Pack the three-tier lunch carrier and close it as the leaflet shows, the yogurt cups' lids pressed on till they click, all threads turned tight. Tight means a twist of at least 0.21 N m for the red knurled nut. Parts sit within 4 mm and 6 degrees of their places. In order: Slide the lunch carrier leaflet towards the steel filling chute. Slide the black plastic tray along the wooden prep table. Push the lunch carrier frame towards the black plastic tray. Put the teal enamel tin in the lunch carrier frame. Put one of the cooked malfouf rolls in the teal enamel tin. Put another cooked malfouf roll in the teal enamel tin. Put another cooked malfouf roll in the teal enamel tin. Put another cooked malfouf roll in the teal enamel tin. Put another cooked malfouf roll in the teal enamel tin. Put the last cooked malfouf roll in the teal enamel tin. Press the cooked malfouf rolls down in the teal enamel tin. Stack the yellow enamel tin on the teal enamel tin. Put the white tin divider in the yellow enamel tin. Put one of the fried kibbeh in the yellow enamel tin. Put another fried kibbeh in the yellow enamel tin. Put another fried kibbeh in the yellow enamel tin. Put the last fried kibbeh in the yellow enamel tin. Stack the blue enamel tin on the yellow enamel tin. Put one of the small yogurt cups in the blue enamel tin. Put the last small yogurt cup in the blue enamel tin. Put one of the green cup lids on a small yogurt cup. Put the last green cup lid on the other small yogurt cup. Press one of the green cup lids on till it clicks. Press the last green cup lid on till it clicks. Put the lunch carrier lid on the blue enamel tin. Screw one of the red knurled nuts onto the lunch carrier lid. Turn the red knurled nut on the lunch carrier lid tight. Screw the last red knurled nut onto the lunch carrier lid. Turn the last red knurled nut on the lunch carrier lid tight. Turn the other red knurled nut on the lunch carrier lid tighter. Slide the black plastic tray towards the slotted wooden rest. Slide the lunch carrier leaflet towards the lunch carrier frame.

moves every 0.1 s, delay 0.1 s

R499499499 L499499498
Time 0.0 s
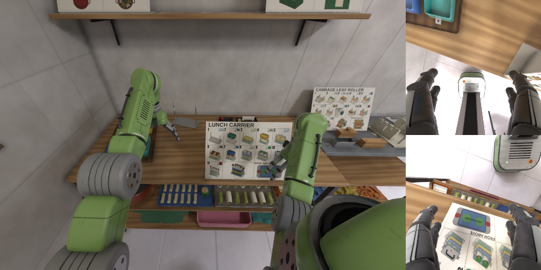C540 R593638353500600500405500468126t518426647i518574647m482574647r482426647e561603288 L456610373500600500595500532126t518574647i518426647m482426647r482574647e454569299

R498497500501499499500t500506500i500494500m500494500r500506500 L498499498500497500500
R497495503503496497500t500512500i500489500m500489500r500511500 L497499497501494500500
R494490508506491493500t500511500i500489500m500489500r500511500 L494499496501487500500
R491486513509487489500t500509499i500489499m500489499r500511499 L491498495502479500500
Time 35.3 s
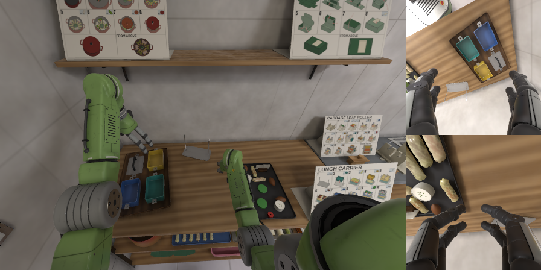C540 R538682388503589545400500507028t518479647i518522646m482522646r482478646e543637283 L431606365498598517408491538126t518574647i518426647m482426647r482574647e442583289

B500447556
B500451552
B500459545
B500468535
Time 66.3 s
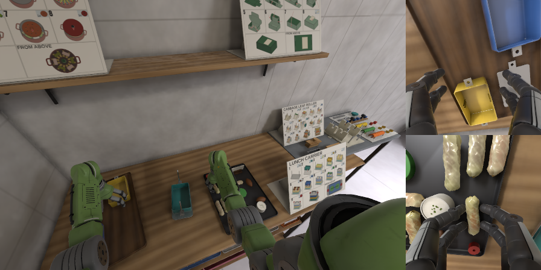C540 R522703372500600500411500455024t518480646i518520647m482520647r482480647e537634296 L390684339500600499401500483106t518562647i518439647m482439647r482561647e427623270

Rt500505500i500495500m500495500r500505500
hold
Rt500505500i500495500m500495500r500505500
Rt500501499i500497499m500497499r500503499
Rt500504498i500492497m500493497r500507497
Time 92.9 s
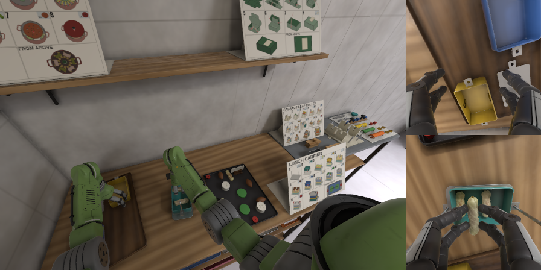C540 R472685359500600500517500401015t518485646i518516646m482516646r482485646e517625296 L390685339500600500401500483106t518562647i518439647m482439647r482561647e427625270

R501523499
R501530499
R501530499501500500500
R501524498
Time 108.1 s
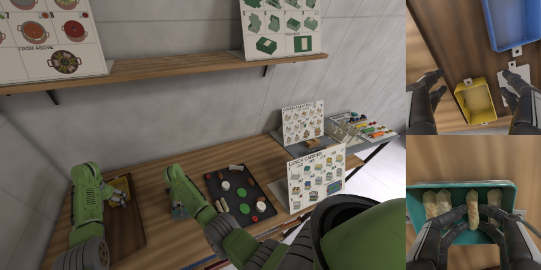C540 R470702350500600500518500402016t518484646i518516646m482516646r482484646e519634289 L390685339500600500401500483106t518562647i518439647m482439647r482561647e427625271

hold
Ri500498499m500498499
Rt500501500i500499500m500499500r500501500
Rt500499500i500501500m500501500r500499500
Rt500498500i500501500m500501500r500498500
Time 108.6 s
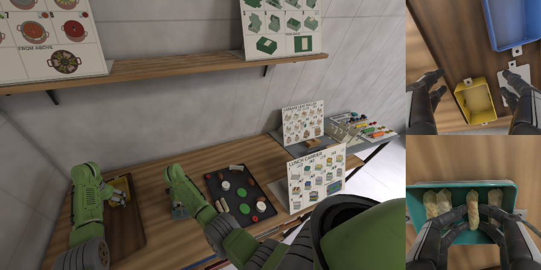C540 R471702350500600500518500402016t518484646i518516646m482516646r482483646e519634289 L390685339500600500401500483106t518562647i518439647m482439647r482561647e427625270

Rt500498500i500502500m500502500r500498500
Rm500502500r500498500
R501499499t500499500
R501495499
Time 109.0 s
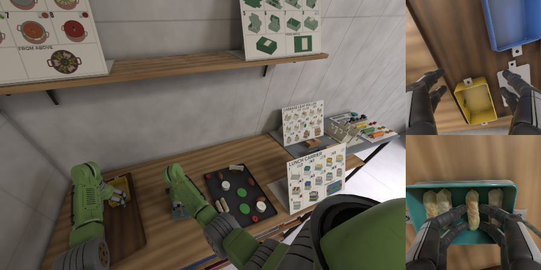C540 R471702350500600500518500402021t518482646i518518646m482518646r482481646e519634289 L390685339500600500401500483106t518562647i518439647m482439647r482561647e427625270

R501489499
R501482499i500501500m500501500
R502477498t500499500
R501480499i500502500m500501500r500499500
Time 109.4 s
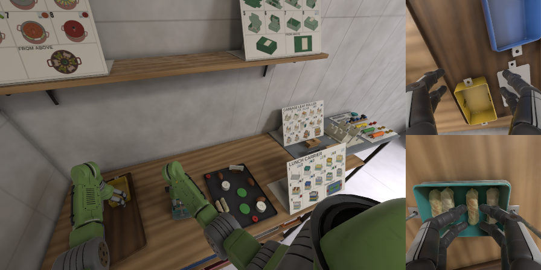C540 R471697350500600500518500402022t518481646i518519646m482519646r482481646e519633289 L390685339500600500401500483106t518562647i518439647m482439647r482561647e427625270

R501486500
R501493500i500501500
hold
hold
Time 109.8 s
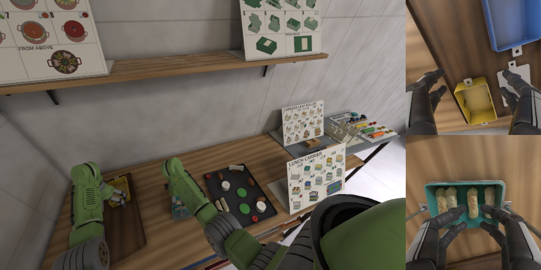C540 R471692350500600500518500402024t518480646i518520646m482520646r482480646e519632289 L390685339500600500401500483106t518562647i518439647m482439647r482561647e427625270

hold
R506499498500503500500t500502500i500498500m500498500r500502500
R512499498500508500500t500504500i500495500m500496500r500504500
R522499498500514500500m500496500r500504500
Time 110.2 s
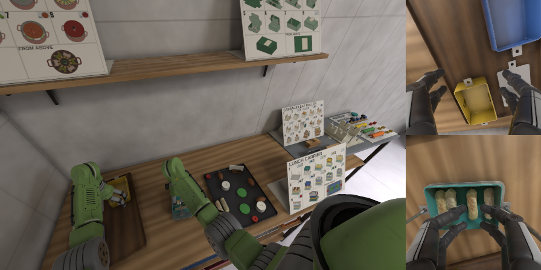C540 R472692349500600500515500401023t518481646i518520646m482519646r482480646e519632289 L390685339500600500401500483106t518562647i518439647m482439647r482561647e427625270

R532500497500520500500t500504500i500495500m500496500r500504500
R541500497500526500500t500504500i500495500m500496500r500504500
R547500497500530500500t500504500i500495500m500496500r500504500
R549500496500532500500t500501500i500499500m500499500r500502500
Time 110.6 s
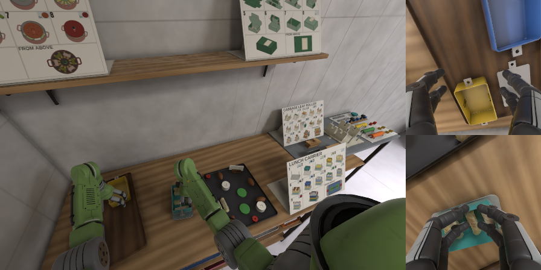C540 R489692349500600500476500403010t518487646i518513647m482514646r482486646e529636282 L390685339500600500401500483106t518562647i518439647m482439647r482561647e427625270

R550500496500533500500t500503499i500495498m500495498r500505498
R550500496499532499500t500501500i500499500m500498500r500502500
R549500496499532499500t500502500i500496499m500497499r500503499
R549500497500532499500t500503499i500495498m500496498r500504498
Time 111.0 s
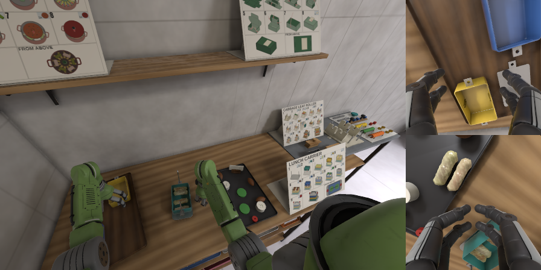C540 R508692347499600500438500422006t518489646i518510646m482511646r482489646e536639277 L390685339500600500401500483106t518562647i518439647m482439647r482561647e426625271

R548500497500532499500t500500501i500501501m500500501r500500501
R543500497499529499500t500501500i500498500m500498500r500502500
R536500497499524499500t500502499i500497499m500497499r500503499
R525500498500516499500t500499501i500502501m500501501r500499501
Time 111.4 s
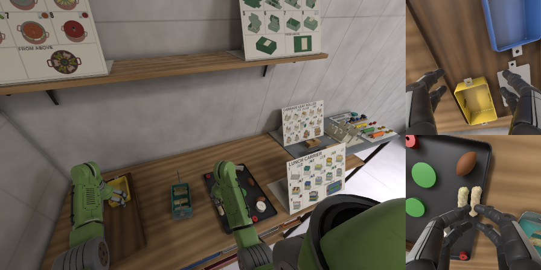C540 R529692346499600500408499460001t518490646i518508645m482509645r482491645e542641271 L390685339500600500401500483106t518562647i518439647m482439647r482561647e426625271

R515501498500510499500t500498501
R507500499t500498501
hold
R500499499500500500500m500501500
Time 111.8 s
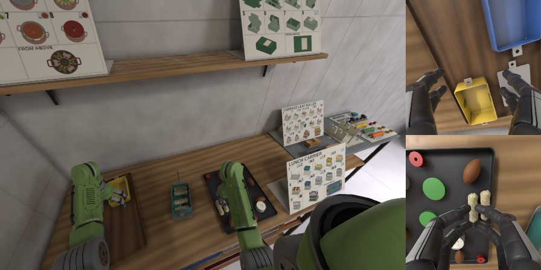C540 R533692345500600500405500469006t518489647i518511647m482511647r482489647e543641270 L390685339500600500401500483106t518562647i518439647m482439647r482561647e427625271

hold
hold
R501505500
R500512501
R500518501500501500500
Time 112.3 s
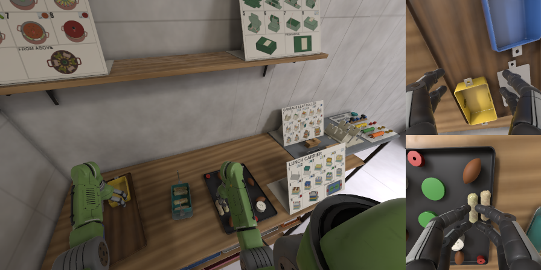C540 R533695346500600500405500469006t518489647i518511647m482511646r482489647e543642270 L390685339500600500401500483106t518562647i518439647m482439647r482561647e426625271

R500520501
R501515501501501500500
R502509500
R505503500
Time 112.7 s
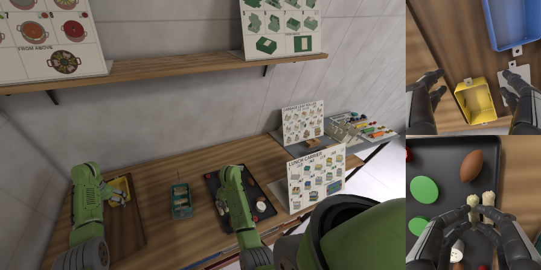C540 R533701346500600500405500470006t518489647i518511647m482511646r482489647e543643270 L390685339500600500401500483106t518562647i518439647m482439647r482561647e427625270

R508500501
R509500501
R508499502i500501500
R506498501
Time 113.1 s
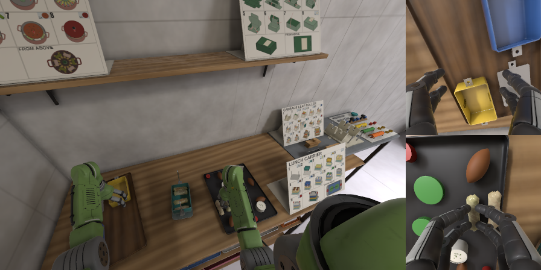C540 R536701347500600500405500470006t518489647i518511647m482511646r482489647e544644270 L390685339500600500401500483106t518562647i518439647m482439647r482561647e427625271

R505496501
R503492500
R501489499
R500492499
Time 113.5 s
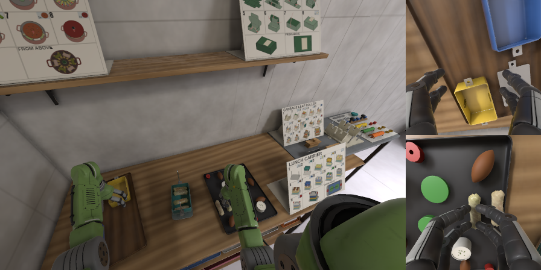C540 R537699348500600500405500470007t518489647i518512647m482511646r482489647e544643271 L390685339500600500401500483106t518562647i518439647m482439647r482561647e426625270

hold
hold
R501495497t500497500i500502500m500503500r500497500
R502490494t500491500i500508500m500508500r500491500
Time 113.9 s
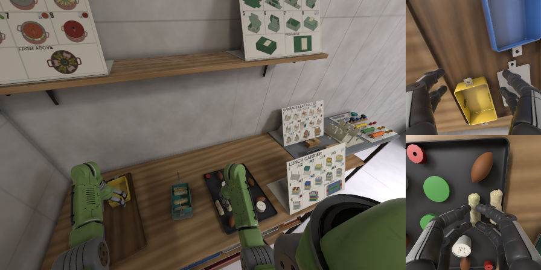C540 R537698348500600500405500470007t518489647i518512647m482511646r482489647e544643271 L390685339500600500401500483106t518562647i518439647m482439647r482561647e426625271

R502488492t500489500i500511500m500512500r500488500
R501489492t500491500
R501493495m500506500
hold
